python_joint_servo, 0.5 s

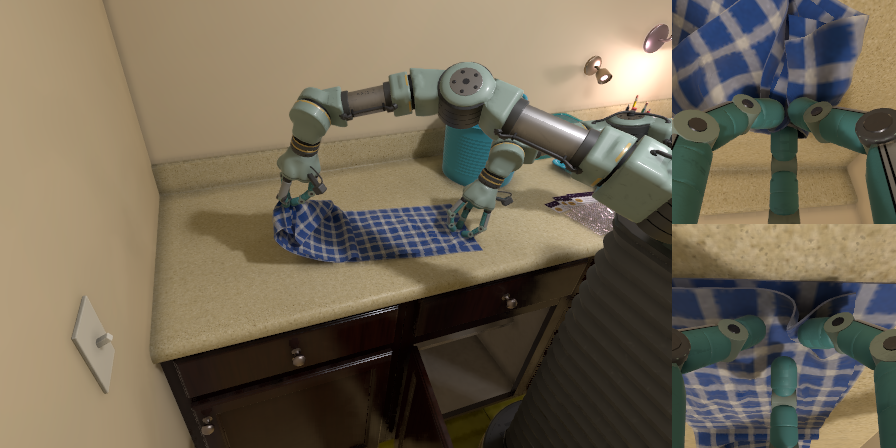R joints 80 -19 -99 60 -113 71 96, 459 278 20, 3 34 -94, -81 55 17, 23, tips 0 -22 144, 16 9 143, -16 9 143. L joints 110 32 117 47 -101 -71 -97, 501 735 169, 22 22 -95, -72 70 -1, 4, tips 0 12 145, 8 -4 144, -8 -5 145. Torso joints 444. Camera -286 857 674, 77 -23 -59, -28 -96 1
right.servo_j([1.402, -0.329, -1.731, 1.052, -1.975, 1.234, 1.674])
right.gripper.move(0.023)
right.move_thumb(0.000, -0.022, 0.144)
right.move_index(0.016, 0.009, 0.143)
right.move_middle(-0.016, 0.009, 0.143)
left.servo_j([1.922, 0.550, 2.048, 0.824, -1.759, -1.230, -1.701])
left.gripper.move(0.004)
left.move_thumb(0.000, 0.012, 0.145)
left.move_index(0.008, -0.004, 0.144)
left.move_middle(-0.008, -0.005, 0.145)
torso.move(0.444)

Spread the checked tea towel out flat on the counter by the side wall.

right.servo_j([1.399, -0.318, -1.732, 1.055, -1.974, 1.230, 1.668])
right.gripper.move(0.019)
right.move_thumb(0.000, -0.016, 0.147)
right.move_index(0.014, 0.008, 0.146)
right.move_middle(-0.015, 0.009, 0.147)
left.servo_j([1.921, 0.551, 2.049, 0.821, -1.760, -1.231, -1.699])
left.gripper.move(0.000)
left.move_thumb(0.000, 0.006, 0.142)
left.move_index(0.003, -0.001, 0.141)
left.move_middle(0.000, -0.001, 0.140)
